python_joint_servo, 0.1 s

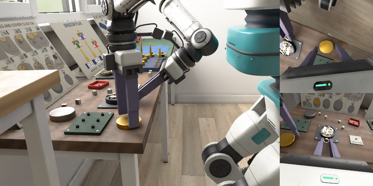R joints 92 -13 -122 107 -138 95 -44, 433 61 19, 79 -5 -61, -7 -100 0, 24. L joints 97 49 -109 108 -90 76 -95, 436 225 26, 0 0 -100, -44 90 0, 78. Torso joints 223. Base. Camera 337 804 272, 11 -95 -31, -99 -9 -6
right.servo_j([1.601, -0.235, -2.122, 1.860, -2.411, 1.650, -0.770])
right.gripper.move(0.024)
left.servo_j([1.700, 0.854, -1.906, 1.892, -1.565, 1.320, -1.664])
left.gripper.move(0.078)
torso.move(0.223)
base.move(0.000, 0.000, 0.000)

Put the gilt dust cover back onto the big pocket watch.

right.servo_j([1.601, -0.234, -2.122, 1.860, -2.410, 1.648, -0.771])
right.gripper.move(0.014)
left.servo_j([1.688, 0.852, -1.910, 1.889, -1.577, 1.310, -1.662])
